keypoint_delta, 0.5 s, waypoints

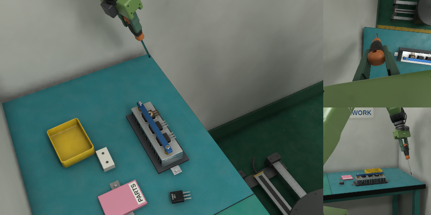R -82 562 765, 24 94 25, 73 -1 -68, 31. Base. Camera 769, -1 76 65, 100 1 0

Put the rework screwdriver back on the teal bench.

R497558498520500478475501520 B500500500
